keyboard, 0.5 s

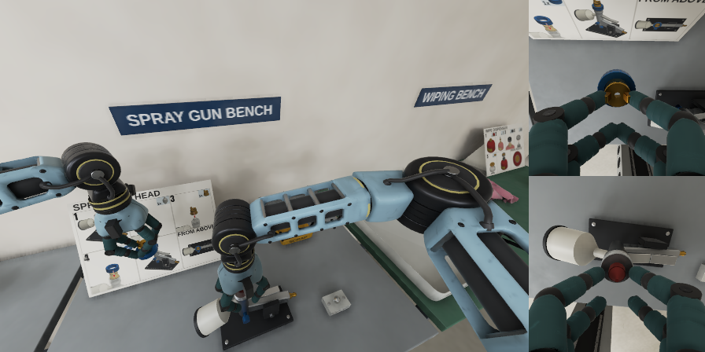R -46 446 199, 0 100 0, 90 0 44, 24, tips 18 -20 131, 19 20 131, -19 20 131, -19 -20 131. L -289 373 266, 0 100 0, 95 0 32, 18, tips 19 18 130, 19 -17 130, -19 -4 125, -19 5 125. Base. Camera 633, 0 54 84, 100 0 0

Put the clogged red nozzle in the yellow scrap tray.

R> x14 thumb 0 8 1 index 0 -6 0 middle 0 -8 0 ring 0 7 0 L> x15
